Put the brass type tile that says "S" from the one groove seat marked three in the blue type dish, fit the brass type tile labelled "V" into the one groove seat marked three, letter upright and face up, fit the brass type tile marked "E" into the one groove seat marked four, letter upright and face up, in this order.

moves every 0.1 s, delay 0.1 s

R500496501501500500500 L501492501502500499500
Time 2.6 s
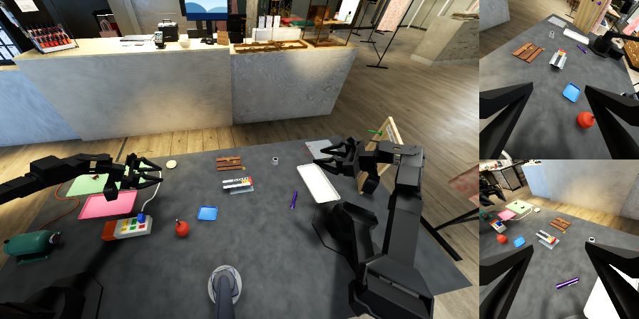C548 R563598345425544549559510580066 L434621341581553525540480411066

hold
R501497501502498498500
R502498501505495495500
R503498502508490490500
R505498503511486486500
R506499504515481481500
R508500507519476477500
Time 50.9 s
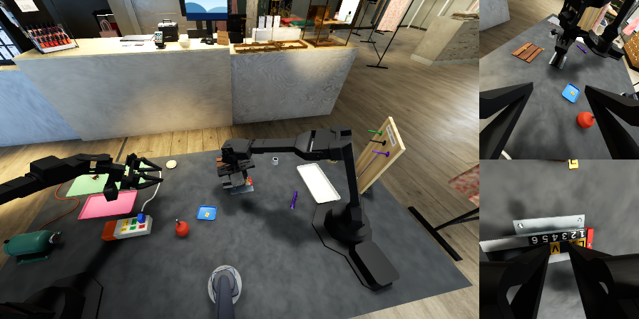C548 R505659360518598490597484517022 L434621341581553525540480411066

R513492505501501502500
R510492505
R506493504
R502493504
R496489503500501501500
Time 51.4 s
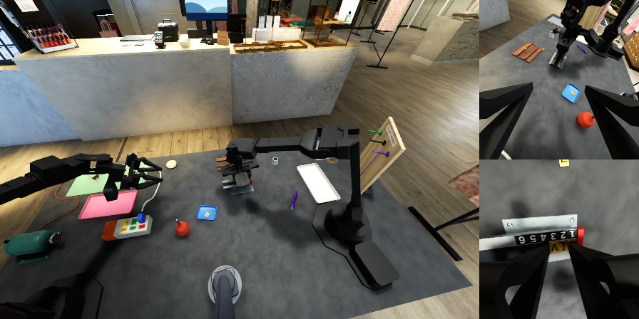C548 R508660360517598490597485517023 L434621341581553525540480411066

R491485502
R489484502500500502500
R488485502
R490488501
hold
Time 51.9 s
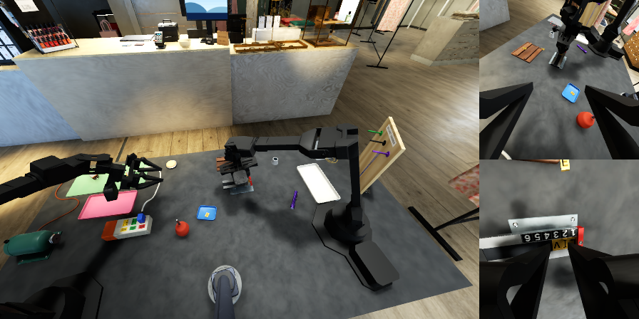C548 R506657360517598489597485517022 L434621341581553525540480411066

hold
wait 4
R494483502502501503497
R494474504503504504500
R496468506504513505500
R498465508505523505500
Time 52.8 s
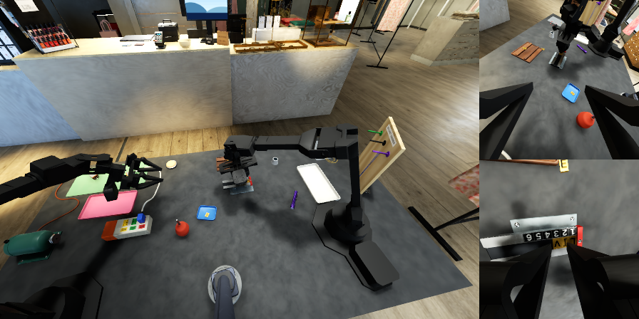C548 R506656360517598489598484515019 L434621341581553525540480411066

R502469511507536504500
R506477514508547503500
R509482516508554503500
R511486516508557502500
R511487517507558502500
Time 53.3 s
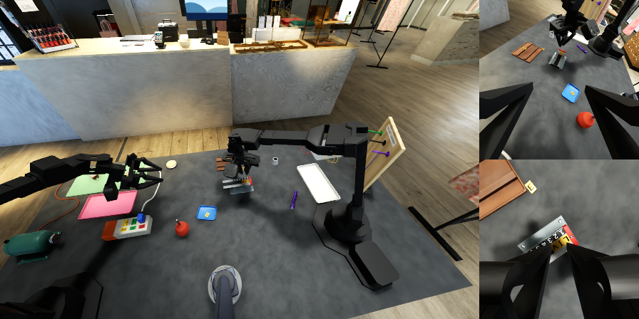C548 R508651363511599489590485459019 L434621341581553525540480411066

R511487517507558502500
R509488517506558503500
R507489519506558503500
R502493522505558503500
R497496526504558503500
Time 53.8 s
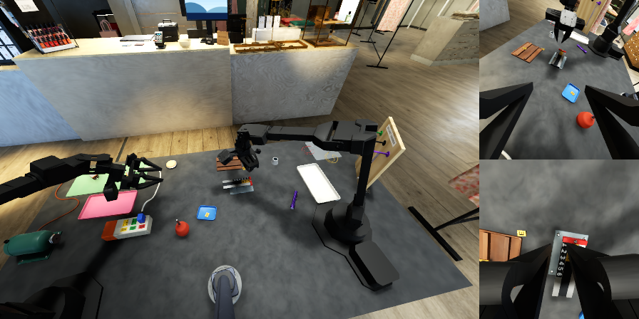C548 R512651369505599490539489408019 L434621341581553525540480411066

R494499528503558503500
R492503530503558503500
R490504531502558503500
R489503530502558503500
R488502530501558503500
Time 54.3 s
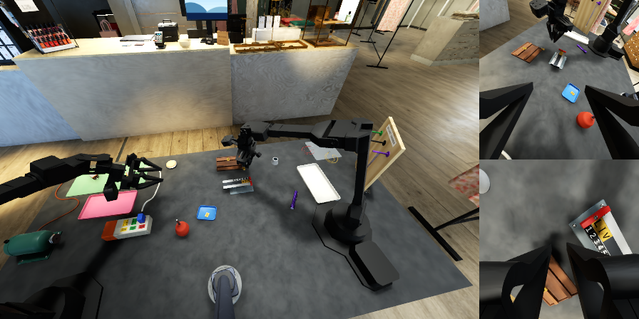C548 R511654378498600493452492413019 L434621341581553525540480411066

R488502530501557504500
R488503528501551504500
R490504524501542504500
R493508517500529503500
R497510511500518502500
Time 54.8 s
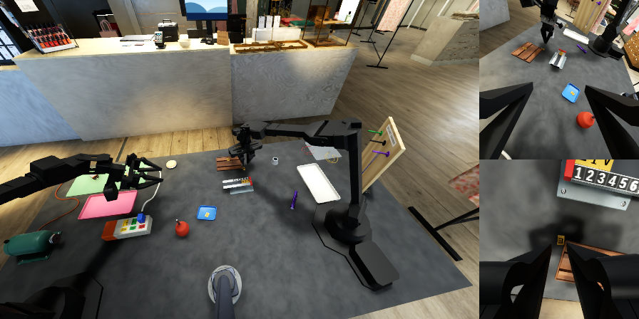C548 R508658386493600495408492462019 L434621341581553525540480411066

R498509507
R499505505
R500502503501502501500
hold
hold
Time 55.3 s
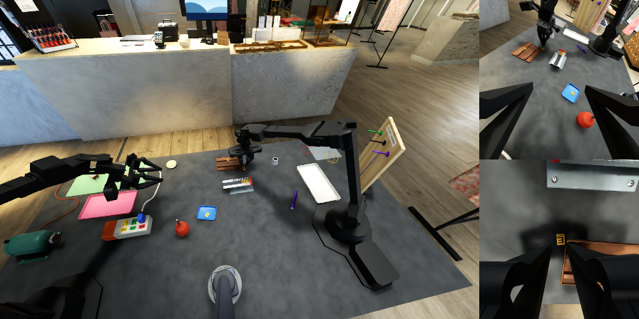C548 R508663388492600496403491476019 L434621341581553525540480411066

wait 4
R500496503502500499500
R500496503502500498500
R501499503503499496500
R501501503503499496500
R500503502503499497500
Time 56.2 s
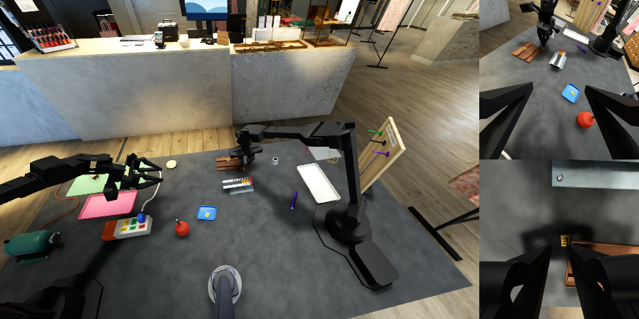C548 R510664389496600496403495476019 L434621341581553525540480411066

R500505501502499498500
R499506500501500499500
R499506498500500499500
R499501493
R499494489
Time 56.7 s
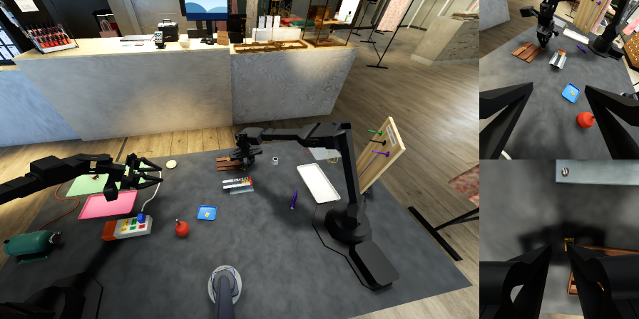C548 R511668389499600497403499475019 L434621341581553525540480411066

R499491486
R500490484
R499490485501499502500
R499491489
R498491493
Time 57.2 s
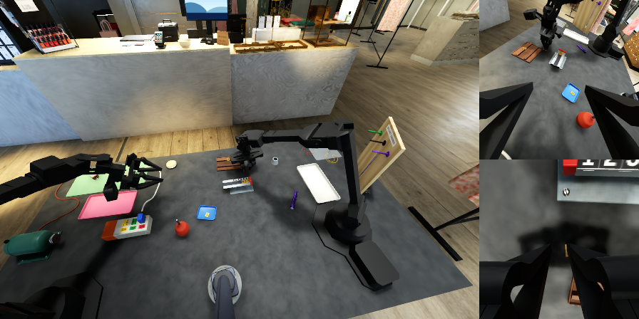C548 R512668385501600496403500475019 L434621341581553525540480411066

hold
hold
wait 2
R496486501502500504500
R495482504503500506500
R490476507503500510500
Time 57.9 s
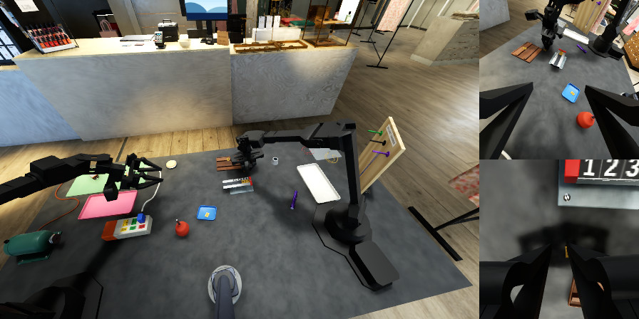C548 R512668384500600496403499475019 L434621341581553525540480411066

R485473509503500512500
R485479506502501509500
R487487502501501505500
R489489501
hold
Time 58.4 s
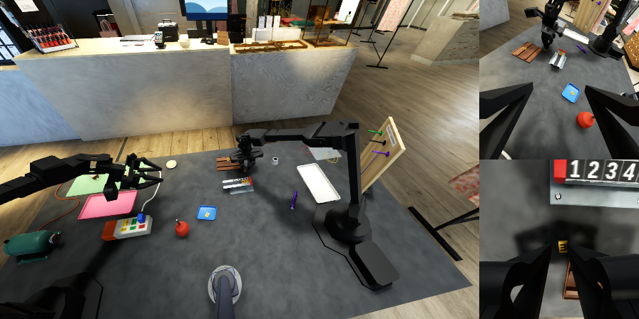C548 R510666384493600496403492476019 L434621341581553525540480411066

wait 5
R494492504
R495493505
R494493507
R493494508
R492495510502499503500
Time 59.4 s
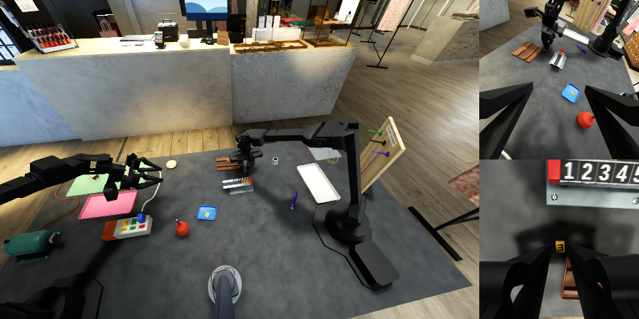C548 R509666384493600496403492476019 L434621341581553525540480411066

R493496510
R496501506501500502500
R500505503500500500500
R501505502
R501503502
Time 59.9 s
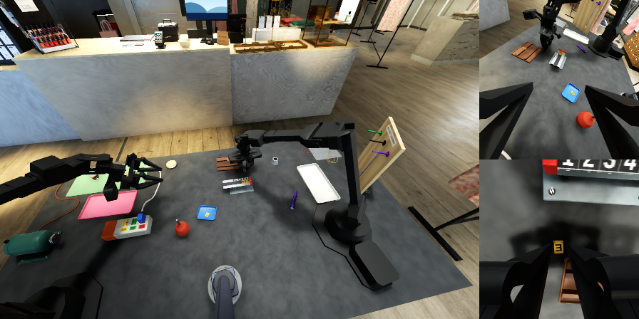C548 R508668385493600495403492475019 L434621341581553525540480411066

hold
hold
R500500503500500501490
hold
R498500502
hold
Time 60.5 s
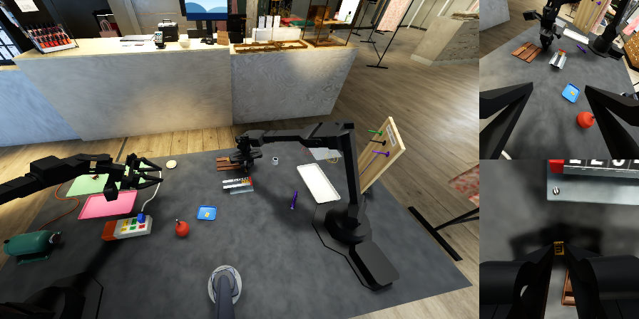C548 R509669385494600494403493475012 L434621341581553525540480411066

hold
R497500501501500501497
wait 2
R494489504502500502500
R492478505503500504500
R490468503
R488458500503499504500
R484443494503498505500
R479435489503494505500
R477438485503484506500
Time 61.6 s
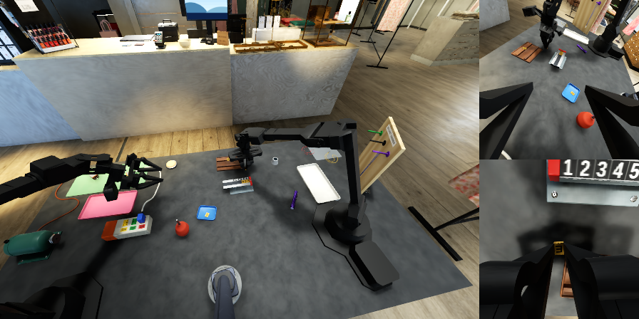C548 R508663384494600494403493475011 L434621341581553525540480411066

R475447482504472506500
R477465481504458506500
R477479481504448506500
R476486481504442507500
R476490481504440507500
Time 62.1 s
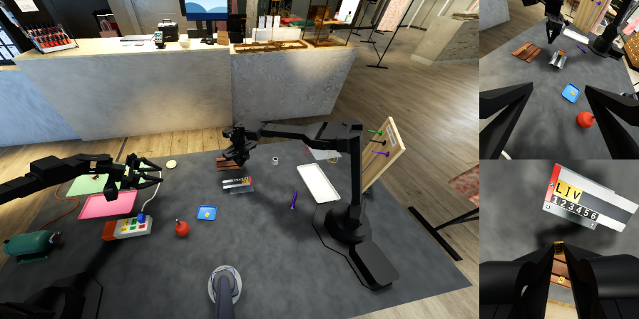C548 R502651377494600492422490438011 L434621341581553525540480411066

R476493480504440507500
R476493480504440507500
R476493480504439508500
R476493481504439508500
R476493481504439508500
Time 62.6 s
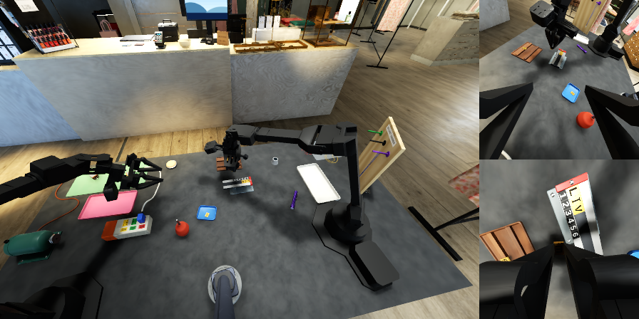C548 R495651369494599490495490401011 L434621341581553525540480411066

R476492481504440509500
R476492480503439509500
R476492479503439509500
R476493479503440509500
R476495479503442509500
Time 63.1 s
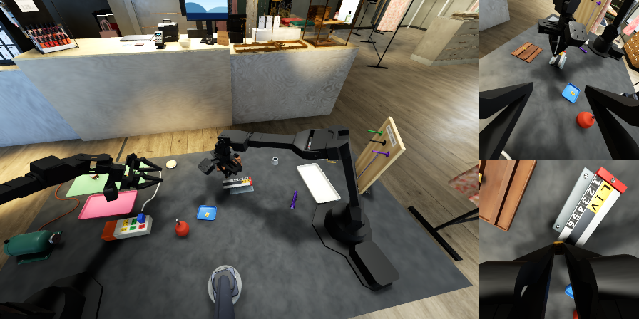C548 R488652362494599488567495426011 L434621341581553525540480411066

R478496483503450509500
R482498488502460508500
R489502495502475506500
R495506500501488503500
R497505502
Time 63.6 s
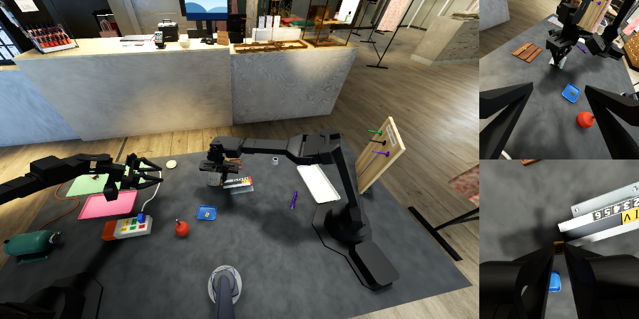C548 R482655355495599486600504492011 L434621341581553525540480411066

R500504501
R500501501
hold
hold
hold
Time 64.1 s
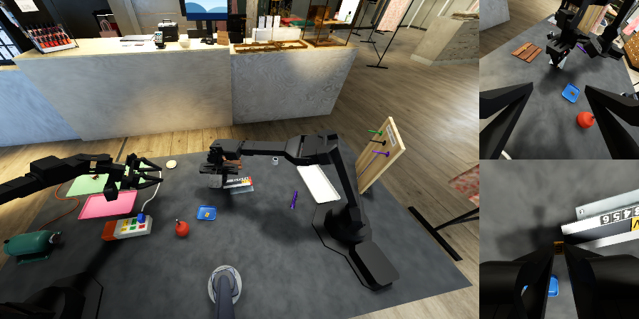C548 R482657355495599486600504495011 L434621341581553525540480411066

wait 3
R497486502501500503500
R495476502502500504500
R499470502502498504500
R504466501502495504500
R512466501503490505500
R519473500504485505500
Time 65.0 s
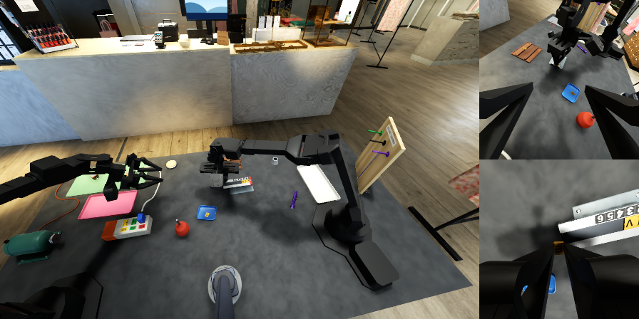C548 R483655355496599486600504498011 L434621341581553525540480411066

R522485500503485504500
R519494501503487504500
R512500502502492503500
R506502502501497502500
R502498502
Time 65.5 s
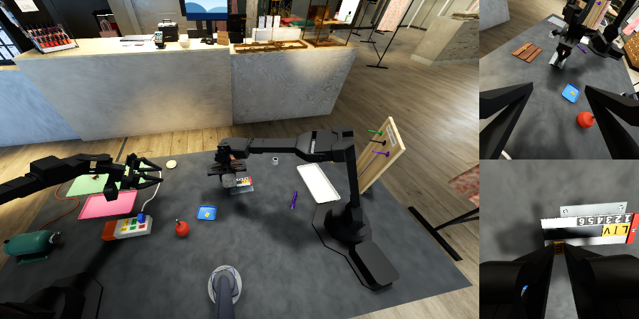C548 R490655354497599487599505515011 L434621341581553525540480411066

R500495502501500502500
hold
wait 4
R499496502
R498500501500500502500
R499502501
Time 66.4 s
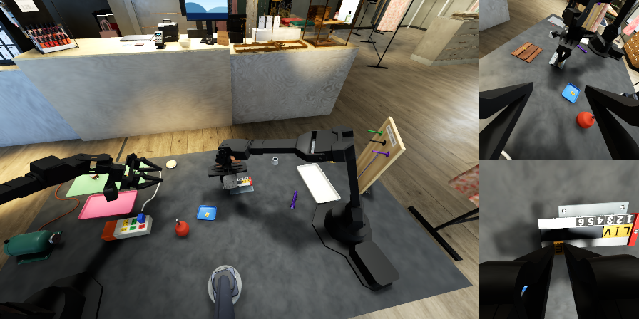C548 R491656354497599487599505516011 L434621341581553525540480411066

R500503501499500501500
R500503501
R500502502
R499501502
R499500502
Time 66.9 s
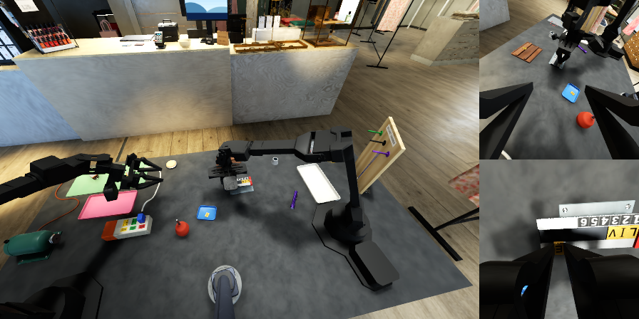C548 R490658354497599486599505516011 L434621341581553525540480411066

hold
hold
R499498502500500501510
R499496502
R497490503501500503500
R496484503502500503500
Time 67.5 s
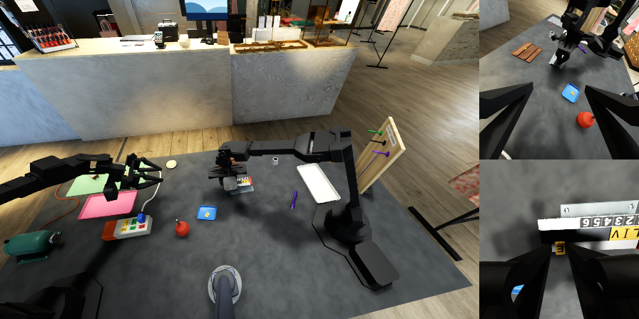C548 R490659354496599486599506516021 L434621341581553525540480411066

R494479502502500504500
R493477501
R495478499502500504500
R498481498502500503500
R499482497
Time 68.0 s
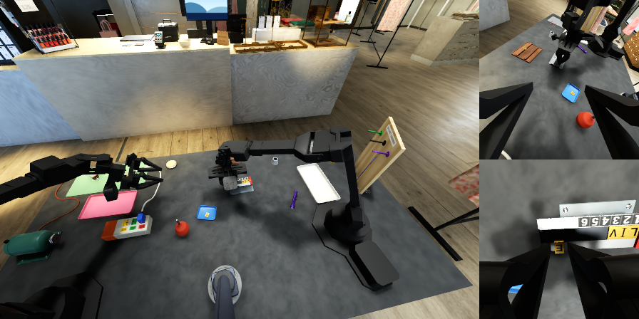C548 R490658353497599486599505516021 L434621341581553525540480411066

hold
hold
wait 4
R497492498501500502500
R497499498500501502500
R497503497500501501500
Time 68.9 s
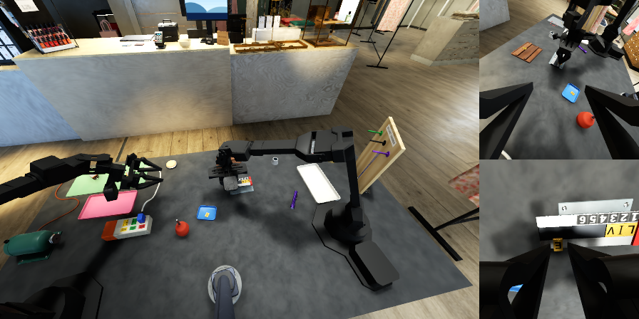C548 R491658353497599487599505516021 L434621341581553525540480411066

R498506497
R498506497
hold
hold
R498503497500500500488
hold
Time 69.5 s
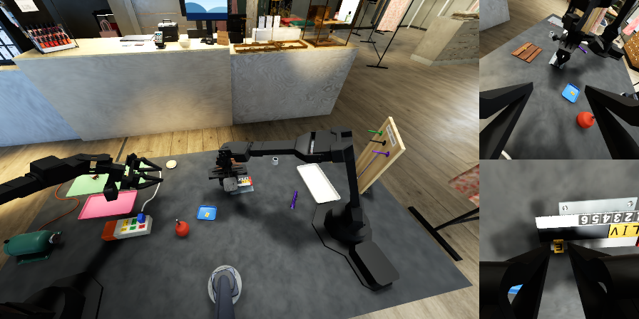C548 R491659353497599486599505515021 L434621341581553525540480411066

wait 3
R497503497500500501497
hold
hold
R498503497499500500500
hold
hold
R494491499500500502500
R491481501501499504500
R489481502502497504500
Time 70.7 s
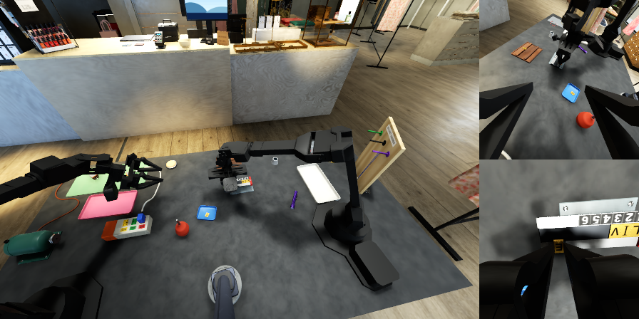C548 R490659353497599487599505515011 L434621341581553525540480411066

R486484503502494504500
R484487504502490503500
R481490505502487503500
R479491506502486503500
R478490505502486504500
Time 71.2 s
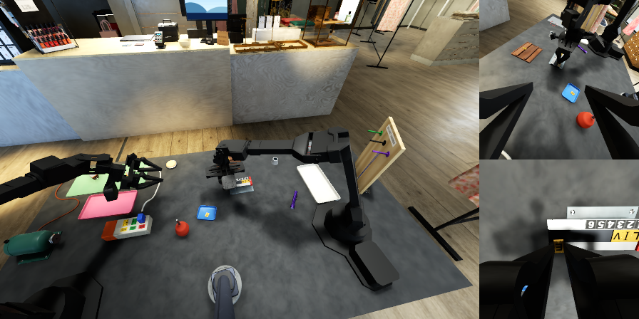C548 R488657354497599487598506521011 L434621341581553525540480411066

R480490504501488503500
R484491503501491503500
R488491501
R491491501
hold
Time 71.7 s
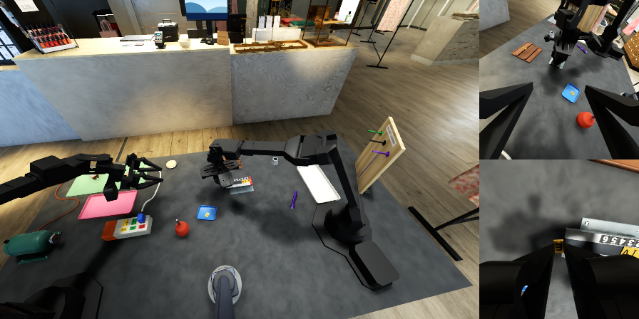C548 R483657356498599487593507536011 L434621341581553525540480411066

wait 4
R496494500501499502500
R498497500
R499499501501499501500
R501500502
R502499502
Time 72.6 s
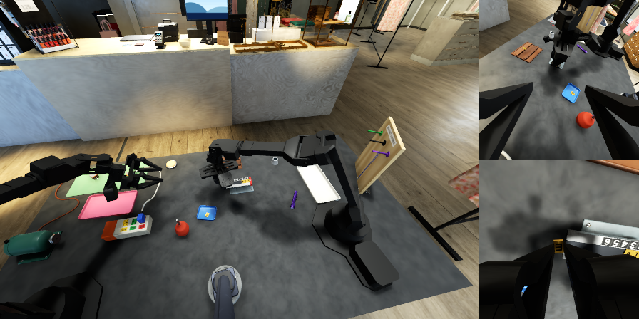C548 R482658356497599487593507537011 L434621341581553525540480411066

R501499502
hold
R500496503
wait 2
R500497502
R500498502
R499499502
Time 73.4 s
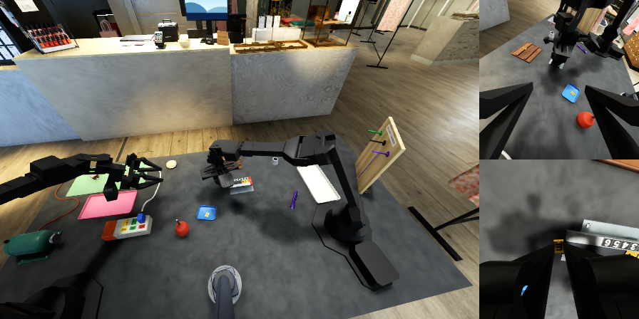C548 R483659356498599487593507537011 L434621341581553525540480411066

R499500501500500501500
R500499501
R500498501
R500498501
hold
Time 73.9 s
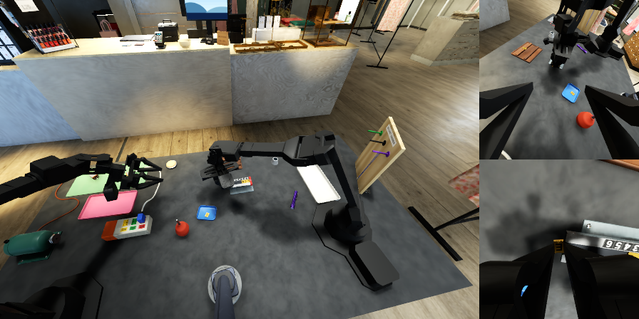C548 R483660356498599487593507537011 L434621341581553525540480411066

hold
R499491501500502503500
R498484500501504503500
R498483500501507503500
R499484500501509503500
R500484500500511503500
R500484501500512503500
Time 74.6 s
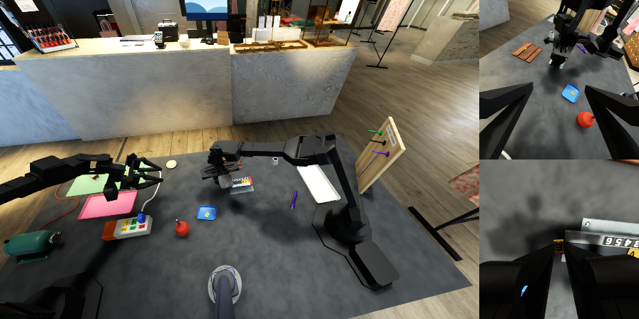C548 R483659356497599487595507531011 L434621341581553525540480411066

R502484503500512502500
R504485505501511501500
R504485505501508501500
R503485505
hold
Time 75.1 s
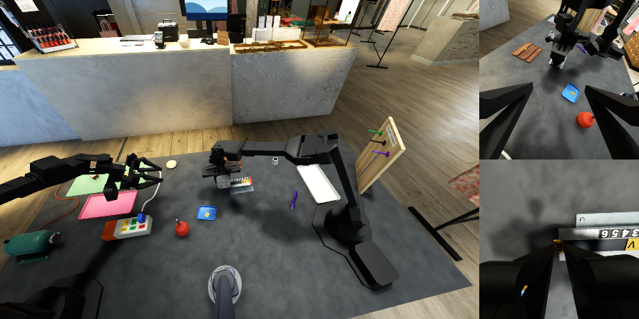C548 R484659356497599487598505518011 L434621341581553525540480411066

hold
hold
R502485505
R504485506502500503500
R506485506
R507486506
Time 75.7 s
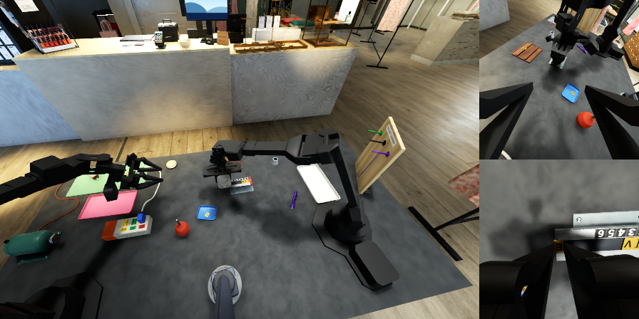C548 R485659356498599486598505517011 L434621341581553525540480411066

R507486506
R506486506
hold
hold
hold
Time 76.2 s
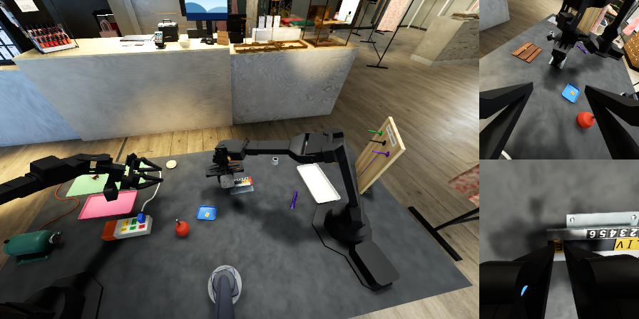C548 R488660356498599487598505518011 L434621341581553525540480411066

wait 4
R503488505501501502511
R505490505501501500500
R507490505501502499500
R507490505501502499500
R508492505501502497500
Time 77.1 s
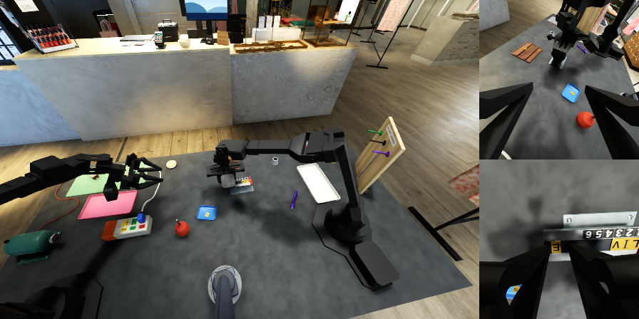C548 R489660357499599487598504517023 L434621341581553525540480411066

R510494505501501494500
R512495505502500492500
R513495505502500492500
R512495505502500492500
R513494505502500492500
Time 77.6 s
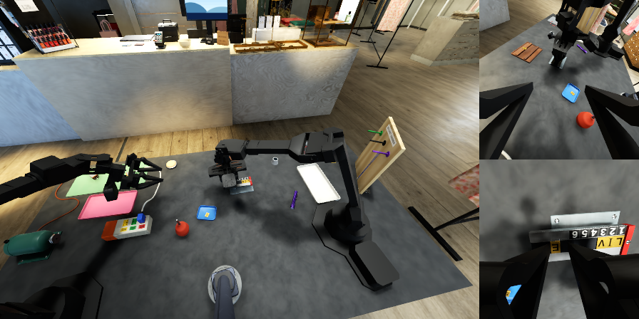C548 R492659357506599487599496517022 L434621341581553525540480411066

R514492506502500493500
R515490507503501495500
R514491507
R514491506502500500500
R514491506
